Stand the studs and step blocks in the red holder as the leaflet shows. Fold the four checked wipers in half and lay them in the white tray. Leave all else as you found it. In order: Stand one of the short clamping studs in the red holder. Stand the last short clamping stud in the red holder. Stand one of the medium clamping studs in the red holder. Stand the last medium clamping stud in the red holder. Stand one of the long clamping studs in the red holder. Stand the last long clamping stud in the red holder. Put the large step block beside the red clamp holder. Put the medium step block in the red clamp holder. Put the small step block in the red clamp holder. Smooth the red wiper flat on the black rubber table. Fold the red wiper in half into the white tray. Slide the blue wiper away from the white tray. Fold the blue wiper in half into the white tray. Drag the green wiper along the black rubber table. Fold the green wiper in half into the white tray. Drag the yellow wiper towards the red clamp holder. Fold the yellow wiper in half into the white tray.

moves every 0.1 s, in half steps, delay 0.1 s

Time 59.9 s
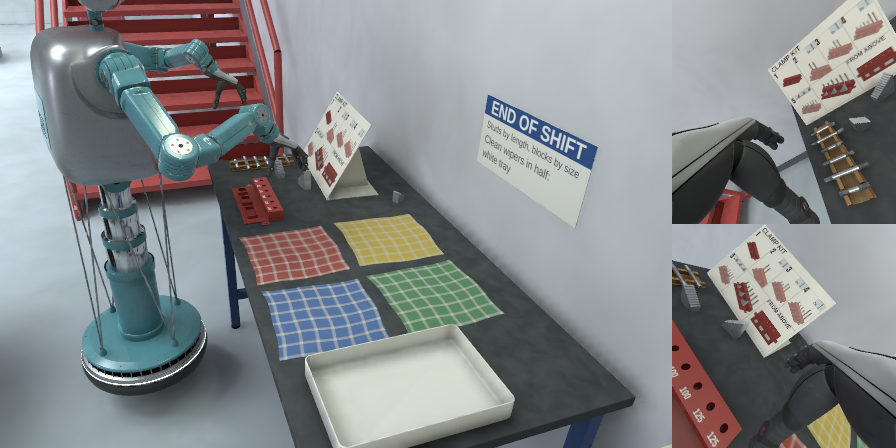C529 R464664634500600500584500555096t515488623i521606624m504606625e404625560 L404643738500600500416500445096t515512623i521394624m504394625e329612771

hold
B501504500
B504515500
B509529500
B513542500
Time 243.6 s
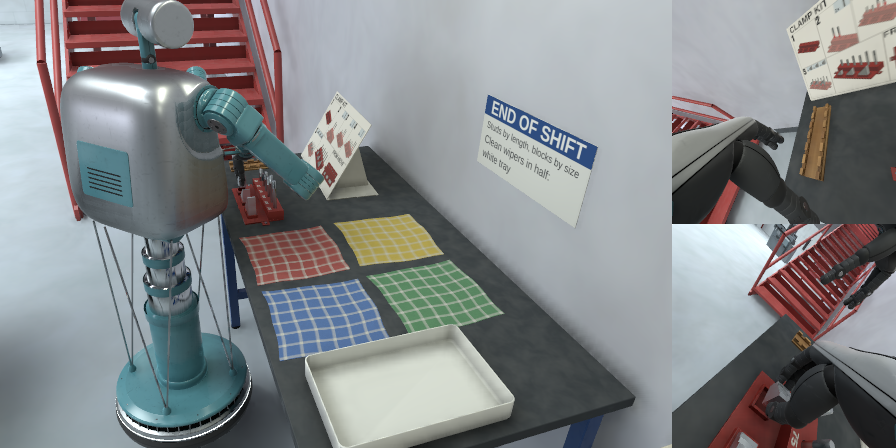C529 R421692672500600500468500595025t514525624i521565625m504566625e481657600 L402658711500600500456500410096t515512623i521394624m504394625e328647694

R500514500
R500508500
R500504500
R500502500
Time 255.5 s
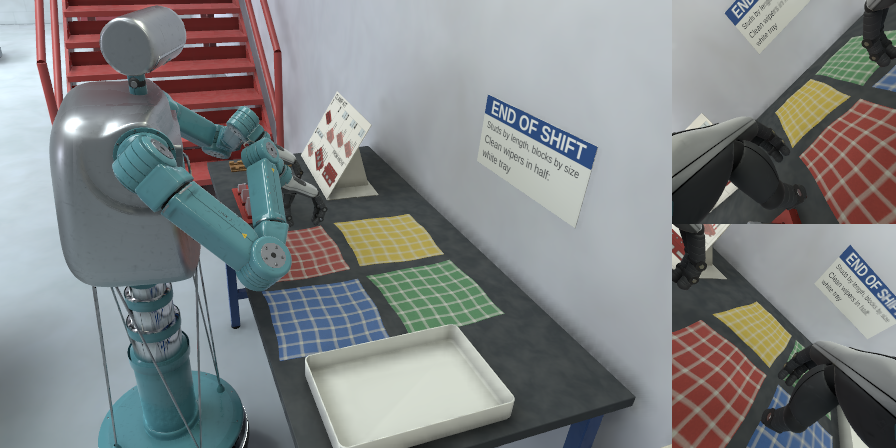C529 R483665550500600500595500531047t515516624i521578625m504578625e465651477 L466665602500600500405500469046t515484624i521423625m504422625e408650651

R501572499500498497500 L497574500
R501576499 L497578500499498499500
R501576499501498499500 L497576500499498499500
R500574500e477514478 L497574500e469514501
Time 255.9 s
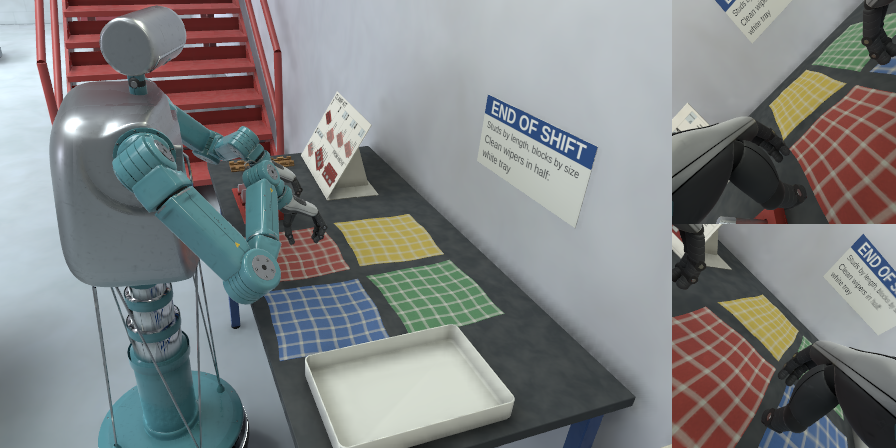C529 R483679550501600500595499532047t515516624i521578625m504578625e460655473 L465678602500600500405500467046t515484624i521423625m504422625e402654651

R500568500e481510482 L497568500
R500558500 L499558501
R500548500 L500548500
R500538500 L500540500
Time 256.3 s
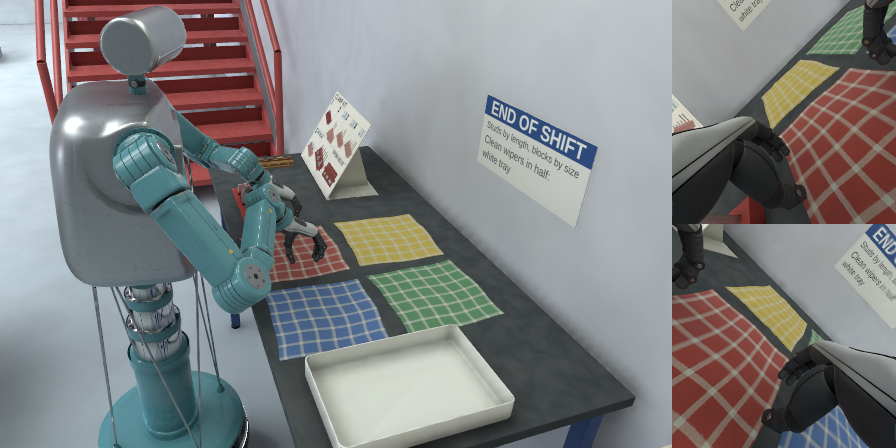C529 R483693550501600500594499533047t515516624i521578625m504578625e456657469 L465693602501600500406501467046t515484624i521423625m504422625e396657651

R500530500500498500500 L499530499
R500520500 L500520500
R500512500 L500512500
hold
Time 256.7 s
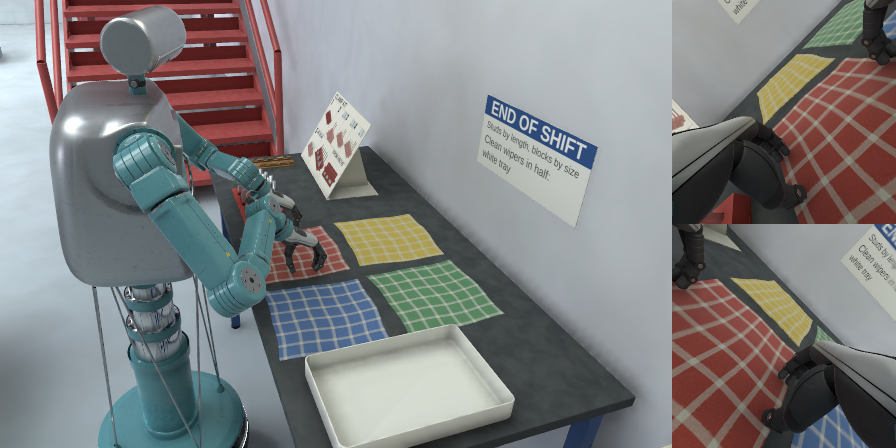C529 R483699550501600500594499534047t515516624i521578625m504578625e454659468 L465700602501600500406501467046t515484624i521423625m504422625e394658650

hold
L500500500
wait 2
R500502500 L500502500
R500504500 L500504500
R500506500 L500506500
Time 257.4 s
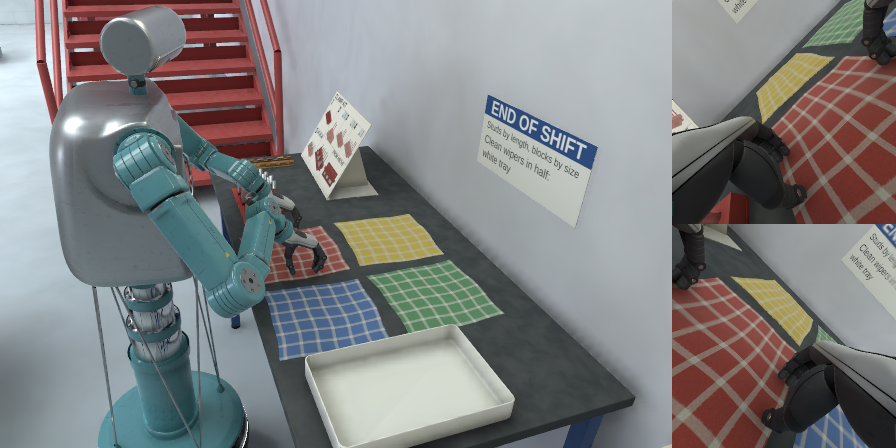C529 R483700550501600500594499534047t515516624i521578625m504578625e453659468 L465701602501600500406501467046t515484624i521423625m504422625e394658650

R500508500 L500508500
R500508500 L500508500
R500506500 L500508500
R500506500 L500508500
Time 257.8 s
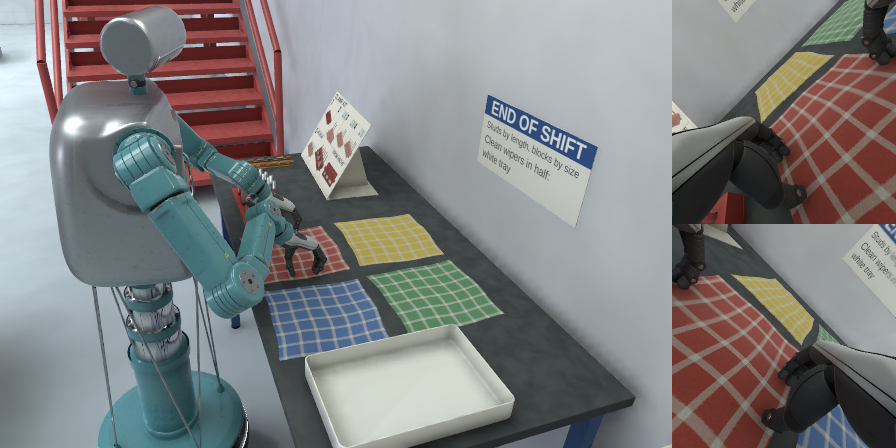C529 R483702550501600500594499534047t515516624i521578625m504578625e453659468 L465702602501600500406501467046t515484624i521423625m504423625e393659650

R500508500t500499500 L500510500
Lm500499500
R500506500t501499500 L499508501500500500500
hold
Rm500499500
Rt501502500i500498500 Lt500497500i500501500m500500501
Rt501508499i500494499m500497499 L499506501t500491500i500505500m500502500
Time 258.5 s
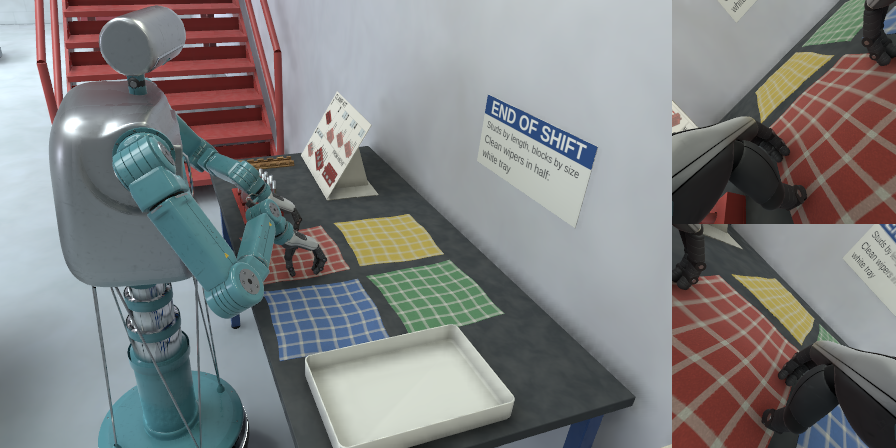C529 R483702550501600500594499534047t515516624i521578625m504578625e453659468 L465702602501600500406501467047t515485624i521423625m504423625e393659649

Rt501515498i500491499m500495499 Lt501485498i500509499m500504499
Rt502516497i500491498m500495499 Lt501483497i500510498m500506498
Rt502520496i499490498m500494499 Lt502479496i500511498m500508499
Rt502514498m500495500 Lt501487498i500507499
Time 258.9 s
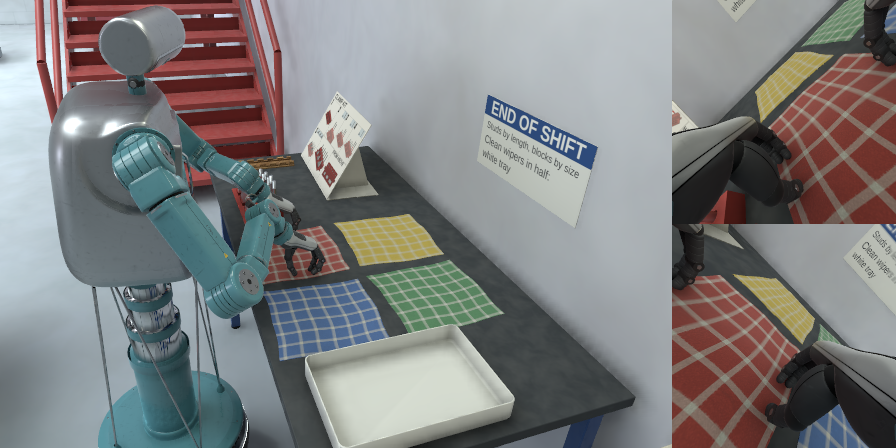C529 R483702550501600500594499534029t515527623i521568624m504573624e453660468 L464702601501600500406501467029t516474623i521432624m504427624e393659650

R501504499t500504500i500497500 L501506501t500495499i500503500
R499504499t499485503i501509502m500502501 Lt499502501m500503500
R499506499m500503501 Lt499504502i500498501m500503501
R500500500500500500500t499487502m500504501 L500500500500500500500t499504502m500502501
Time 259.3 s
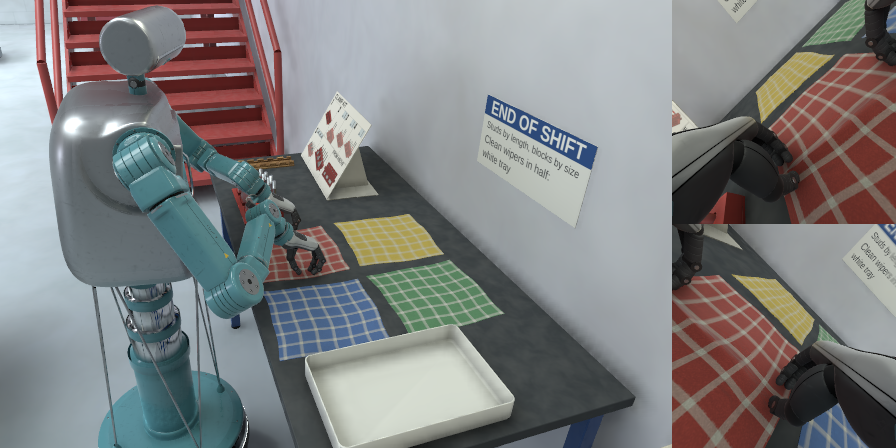C529 R483702551502600501594498534026t516530622i521569625m504571624e453660468 L465702602502600500406502467019t516467622i521436624m504431624e393659650

Rt499488502i500505501m500504502 Lt499502501i500499501m500502501
R500502500t499488502i500504501 Lt499500500i500501500m500503500
Rt499489501i500501500m500502501 Lt500499500i500502500
Rt499490501 Lm500503499
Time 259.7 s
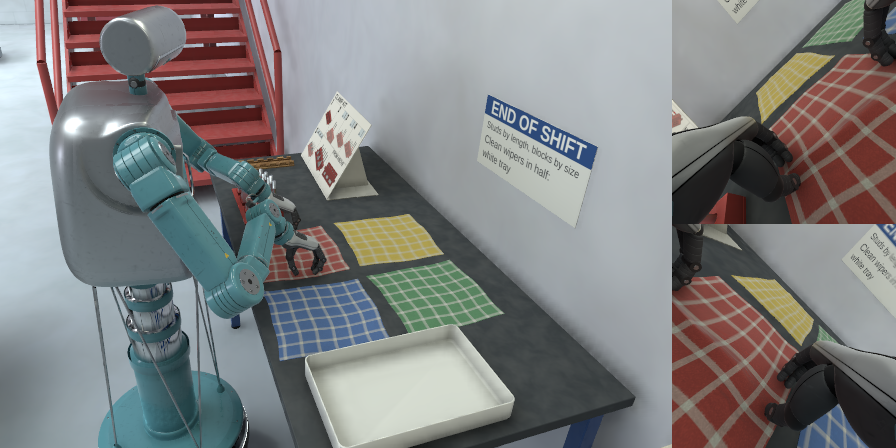C529 R483702551502600501594498534037t515523624i521574626m504574626e453660468 L465702602502600500406502467020t515469623i521436624m504432625e393659650

Rt499492501i500498500m500501501
R499502499500500503500 L500502500500500503500t500501500i500499500m500502500
R499502499497500506500t500502500m500498499 L500500500498500504500t500505501i500496501m500499501
R499500499495500507500t501508499i500497499m500496499 L503498500498500507500t499507501i500495501m500498501
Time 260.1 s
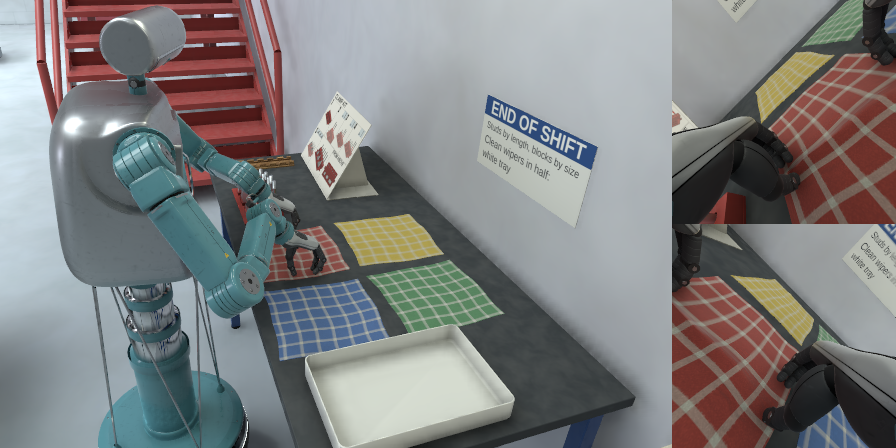C529 R483702551500600500594500534042t514517625i521573626m504574626e453659469 L465702602500600500406500467019t516469623i521436625m504434625e393659649

R499500499497500508500m500496499 L504496502497500508500t499507501i500494501m500496501
Rt500504500i500499500m500499500 L506498503t500506500i500493500m500494500
R500500500t500496500i500504500m500503500 L507498502t500503500m500495500
R497500500t500493501i500506501m500505500 L507500502t500505500i500495500m500494500
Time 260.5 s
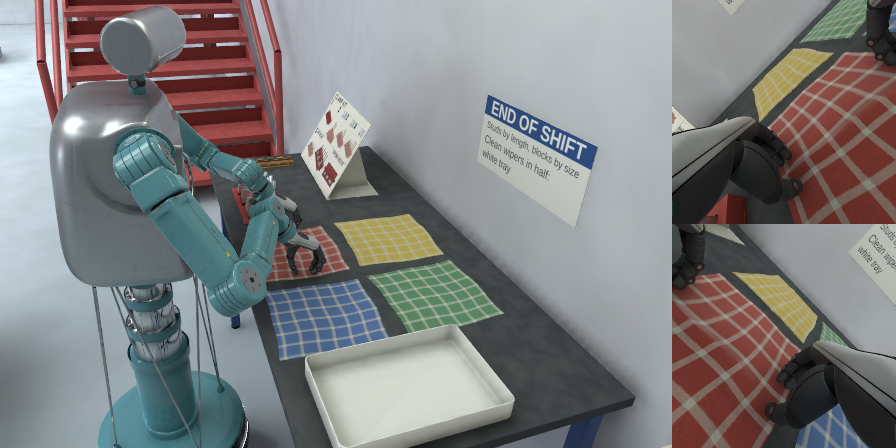C529 R483702550496600499594504534032t515524624i521571625m504572625e454659469 L465702602497600499406496467031t515476624i521430625m504430625e395658649

L508500503m500497500
R499500499m500504500 Li500499500
L504500502t500501500
hold
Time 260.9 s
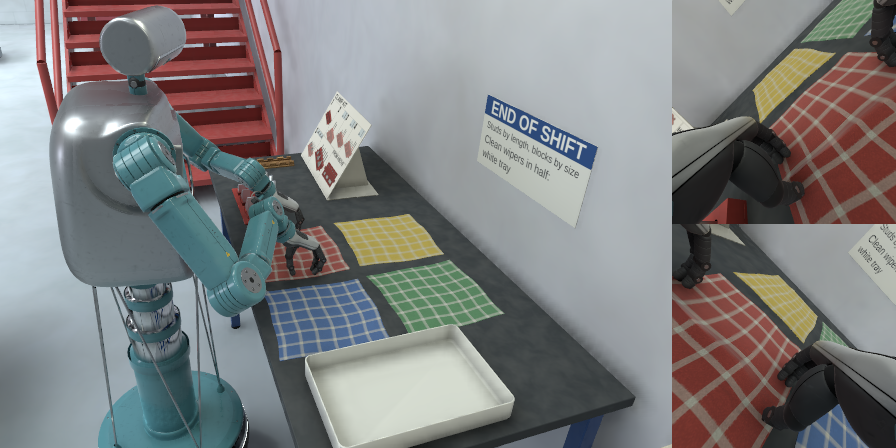C529 R483701550496600499594504534043t515518625i521576626m504576625e454659469 L467701602497600499406496467039t515480624i521426625m504426625e395658649

Rm500500501
Rm500499500
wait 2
R500502500 L500502500
R500506500 L500506500
R500510500 L500510500
R497512500 L499512499
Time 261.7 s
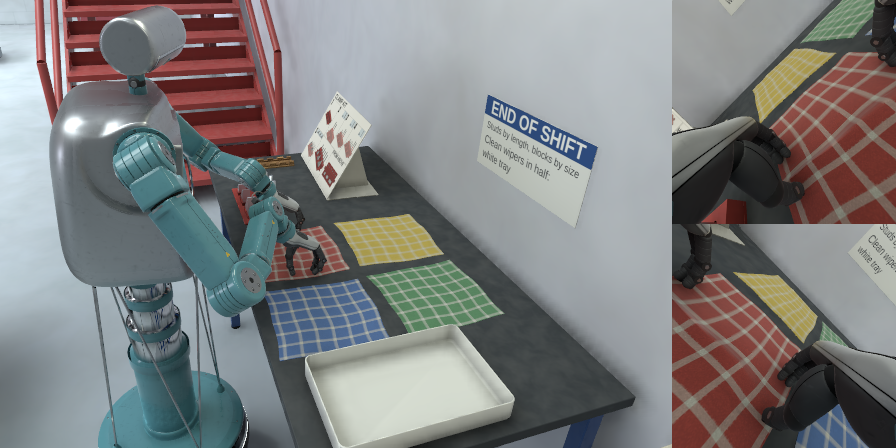C529 R483702550497600499594503534044t515518625i521576626m504576625e453659469 L467702602497600499406497467038t515480624i521427625m504426625e395658649

Ri500501500 L499514499m500500501
R499510499 L499512499500500503500
Li501498501m500499501
Rm501501501 L497510500
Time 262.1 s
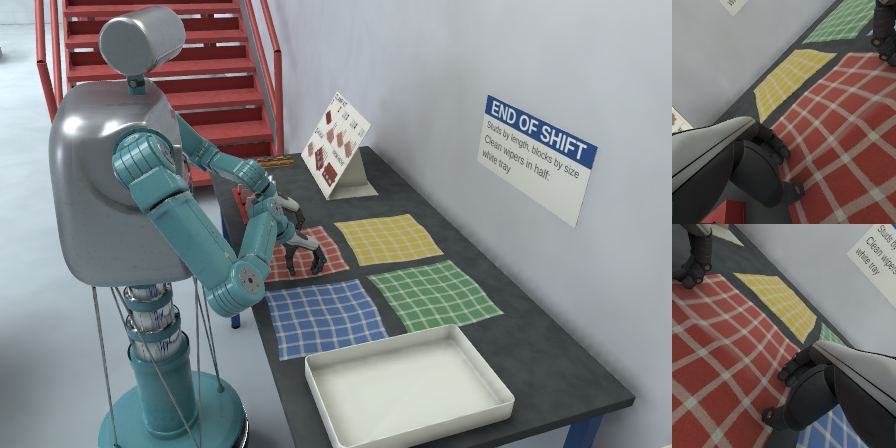C529 R483702550498600500594502534043t515518625i521575625m504576625e453659469 L467702602498600499406498466037t515480624i521428625m504427625e395658649

Ri500502500 Lm500498501
Rt500502500i500501500 Lm500499501
Rt500503499i500499500m500500501 Lt501498500i500500501
Rt500507499i500496500m500499500 Lt501494500i500503500m500502500
Rt500510498i500494499m500497500 Lt500498500i500501500m500501500
Rt500509498i500494499 L497510500t500494499i500504499m500502499
Rt501513497i499489498m500495499 Lt501490498i500507499m500504499
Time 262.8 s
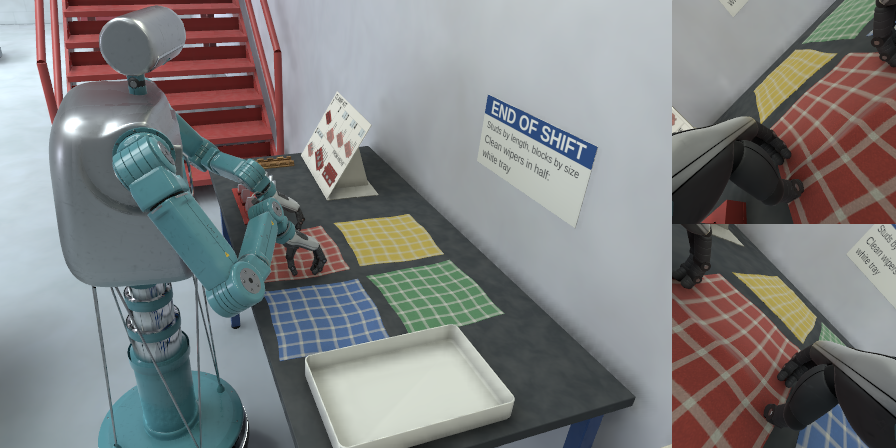C529 R483702550498600499594502534034t516526623i521574625m504574625e453659469 L468702603498600499406498466033t515477624i521429625m504428625e395658649

Rm500495499 Lt501486497i500510498m500505499
Rt501514496i499489498m500492499 Lt502481494i500516496m500507498
Rt500510498i500493499m500492499 Lt501484495i499516496m500507499
R493508498t499490503i501506502m500501501 Lt501487496i499514497m500507499
